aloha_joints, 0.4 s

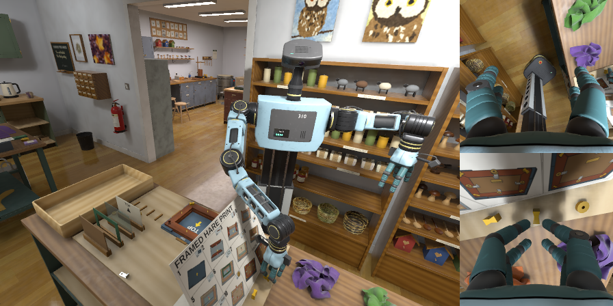R joints 57 7 -80 50 -119 73 81, 527 -55 63, 0 0 -100, -80 59 0, 17, tips 18 -16 131, 19 17 132, -19 17 131, -19 -17 131. L joints 97 99 -82 132 -81 101 -14, 318 370 374, 0 0 -100, 67 -74 0, 112, tips 19 66 131, 19 -66 131, -19 -66 131, -19 66 131. Torso joints 883. Base. Camera 1070 -174 787, -90 -9 -42, -12 99 4
[1.684, 1.734, -1.437, 2.312, -1.416, 1.762, -0.244, 1.00, 0.019, 0.066, 0.131, 0.019, -0.066, 0.131, -0.019, -0.066, 0.131, -0.019, 0.066, 0.131, 0.994, 0.115, -1.401, 0.867, -2.079, 1.276, 1.416, 0.15, 0.018, -0.016, 0.131, 0.019, 0.017, 0.132, -0.019, 0.017, 0.131, -0.019, -0.017, 0.131, 0.883, 0.000, 0.000, 0.000]

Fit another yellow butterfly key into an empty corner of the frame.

[1.684, 1.734, -1.437, 2.312, -1.416, 1.762, -0.244, 1.00, 0.019, 0.066, 0.131, 0.019, -0.066, 0.131, -0.019, -0.066, 0.131, -0.019, 0.066, 0.131, 0.962, 0.060, -1.409, 0.742, -2.081, 1.202, 1.359, 0.15, 0.018, -0.017, 0.131, 0.019, 0.017, 0.131, -0.019, 0.017, 0.131, -0.019, -0.017, 0.131, 0.883, 0.000, 0.000, 0.000]
